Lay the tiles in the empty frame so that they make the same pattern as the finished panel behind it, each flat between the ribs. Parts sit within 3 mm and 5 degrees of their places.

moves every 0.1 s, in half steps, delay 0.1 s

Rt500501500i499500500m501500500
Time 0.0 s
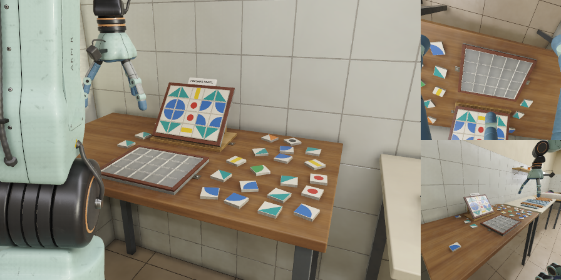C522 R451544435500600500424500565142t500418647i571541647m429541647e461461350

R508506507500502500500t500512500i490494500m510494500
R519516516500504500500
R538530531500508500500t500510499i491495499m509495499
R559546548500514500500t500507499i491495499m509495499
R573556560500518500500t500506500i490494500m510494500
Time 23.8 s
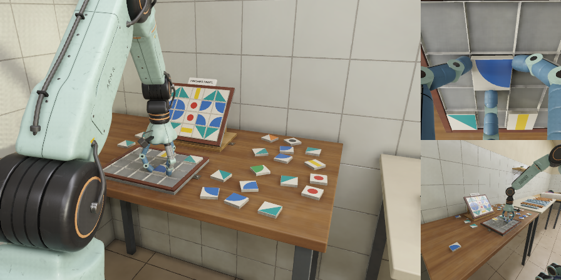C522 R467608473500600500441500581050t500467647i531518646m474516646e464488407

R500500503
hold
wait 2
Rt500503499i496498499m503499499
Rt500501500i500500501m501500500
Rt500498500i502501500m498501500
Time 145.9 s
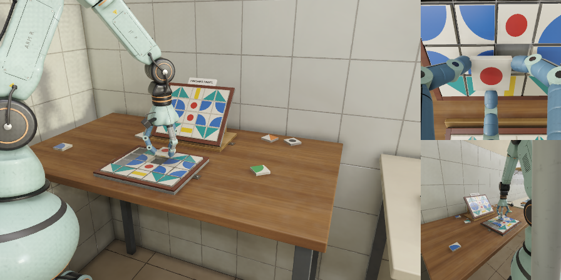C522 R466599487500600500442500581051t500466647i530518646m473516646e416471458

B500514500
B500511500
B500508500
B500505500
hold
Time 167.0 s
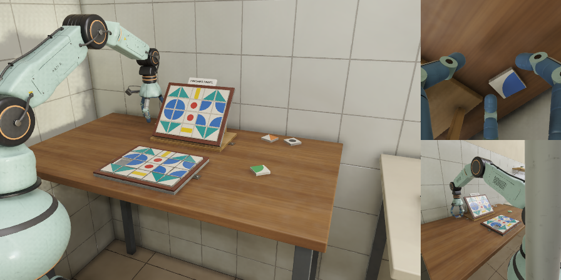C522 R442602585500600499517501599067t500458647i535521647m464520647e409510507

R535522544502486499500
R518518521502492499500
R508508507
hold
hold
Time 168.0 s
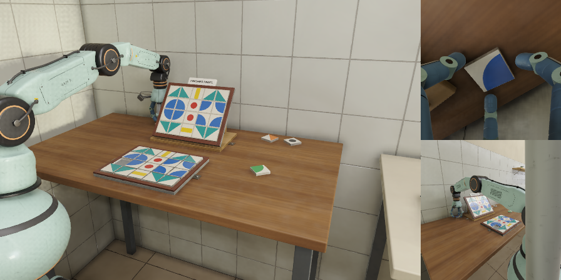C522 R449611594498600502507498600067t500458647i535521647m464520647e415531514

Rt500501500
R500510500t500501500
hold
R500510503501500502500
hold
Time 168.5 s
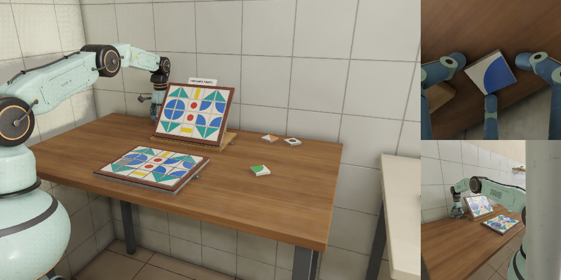C522 R449612594499600502507499600067t500458647i535521647m464521646e415532515

Rt500501500
Rt500506500i495497500m505497500
Rt500512500i490494500m510494500
Ri490494500
Rt500512500i495497500m510495500
Rt500502499m502499499
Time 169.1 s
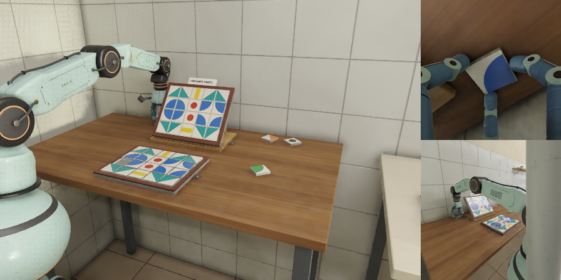C522 R449611593498600501507499600053t500463647i528516647m470517647e415533515

R500512503t500505498i494497498m506497498
Rt500506498m507496498
hold
Rt500506499
Ri495497498
hold
R500508503
R500492503
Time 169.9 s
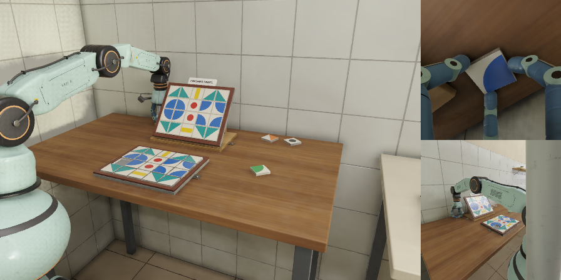C522 R449612593499600501507499600052t500464646i527516646m471517646e415533515

R496472498501502502500
R481456472500514500500m506496498
R466452441500524500500i494497498
R450462417500532500500
R441484402498540501500
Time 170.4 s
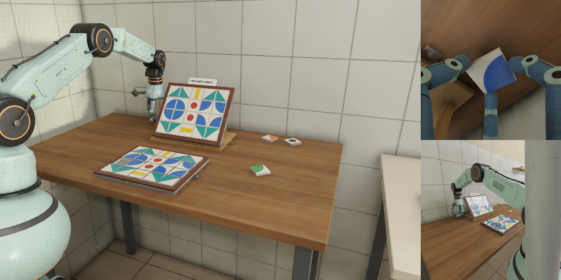C522 R444603585499600502520498598051t500464647i527516646m471517647e412516510

R437498390497546502500
R438502384497546502500
R447502382497546502500
R453502378496546501500
R466502378496544501500
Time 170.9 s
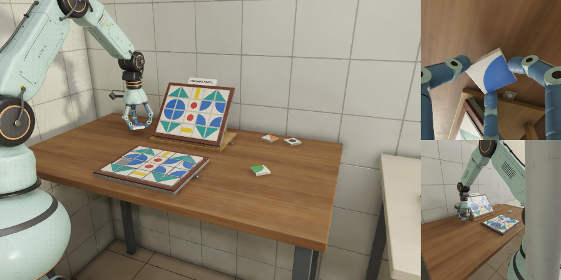C522 R428602555499600503559499581051t500464647i527516646m471517647e403487492

R476502371497546502500
R488502371497546502500
R501500374497546500500
R511500372497546500500
R518502374496546501500
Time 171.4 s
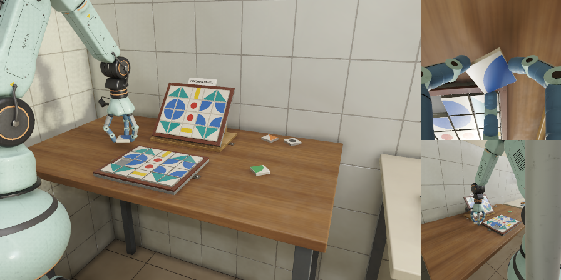C522 R424602521500600502587499548051t500464647i527516646m471517647e398473473

R522502379496544501500m505495498
R522502386497540500500
R517502410497532500500
R511500442497522500500
R506500471497510500500
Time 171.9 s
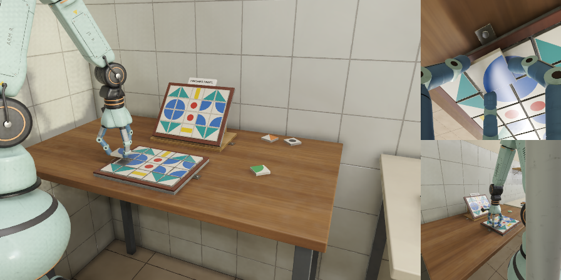C522 R429602492500600501599500514051t500464647i527516646m470516646e396466458

R503502488498504501500
hold
R502500499499500498500
R500500500499500498500i496496499m506496498
hold
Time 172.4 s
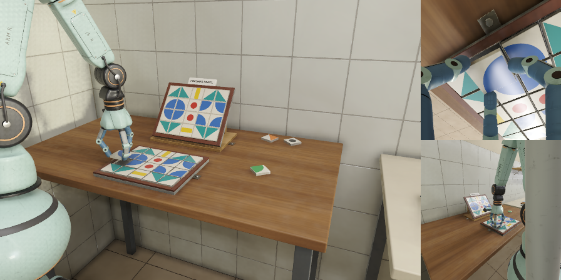C522 R430602489500600500599500511051t500464647i527516646m470516646e395466457

hold
R503508500500498500500
R504518499500494500500
R504520499
R502516499
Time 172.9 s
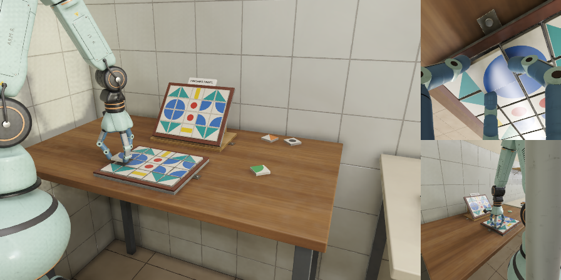C522 R430605489500600500599500513051t500464647i527515646m471517646e397467459

R500508500
R500502500
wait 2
R502500499
R503500498500502500500i495498498m506495498
hold
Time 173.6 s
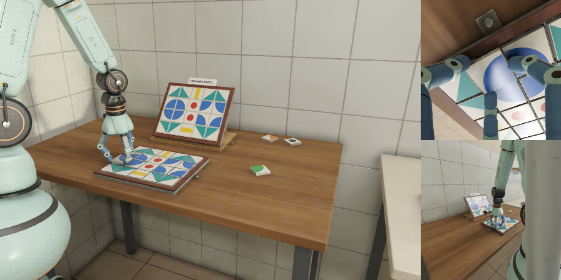C522 R431606489500600500599500513051t500464647i527515646m471517646e399468460

hold
hold
Rt500503499i498499499m503498499
Rt500499500i500500501m501500500
Rt500498500i502501500m498501500
Rt500496500i503502500m496502500
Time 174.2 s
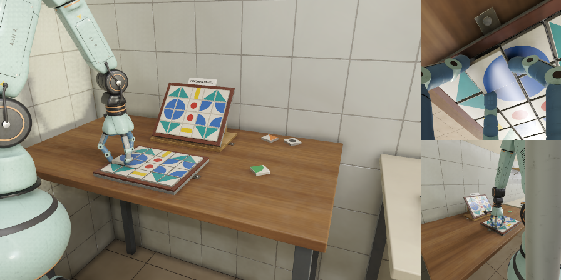C522 R431606489500600500599500512053t500463647i528516646m470517646e399468460

Rt500494500i508504500m494503500
Rt500497500
hold
hold
hold
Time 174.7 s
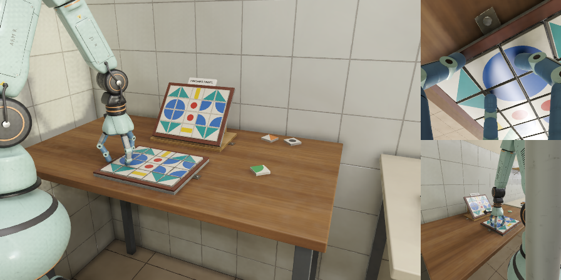C522 R431606489500600500599500512066t500458647i535520646m465520646e399468460

hold
R500482500t500488500i511506500m490506500
R500458500t500485500i513508500m487508500
R501424502t500488500
R502394506
R506380521
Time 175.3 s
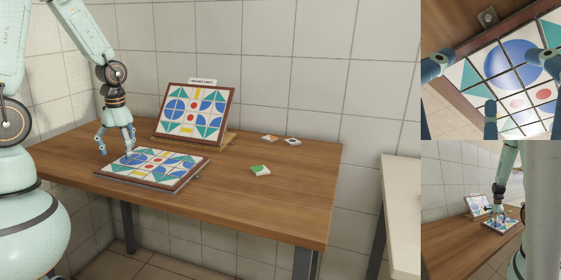C522 R431597489500600500599500512092t500445647i547527647m453527647e392464454

R513388540
R524426572
R531468594
R527494582
R518500554
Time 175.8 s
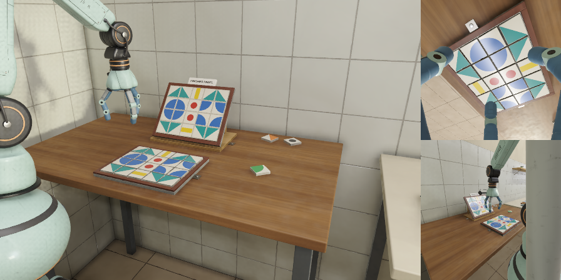C522 R436574503500600500599500512096t500444647i548528646m452528646e387463449

R508500524
hold
hold
hold
hold
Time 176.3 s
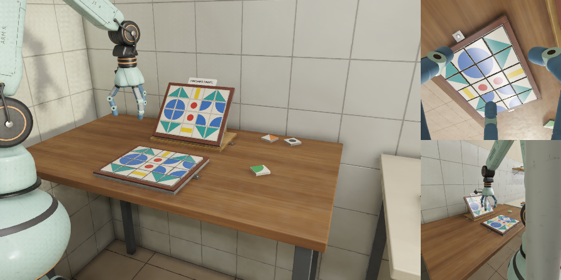C522 R438574510500600500599500512096t500444647i548528646m452528646e391464454

hold
hold
hold
hold
hold
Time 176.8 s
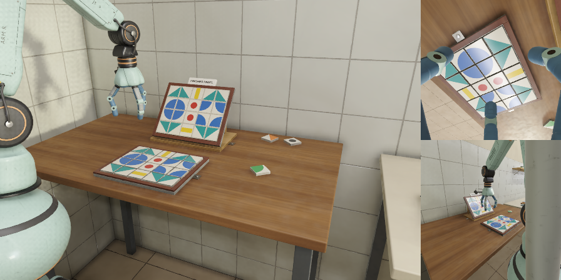C522 R438574510500600500599500512096t500444647i548528646m452528646e391464454

done
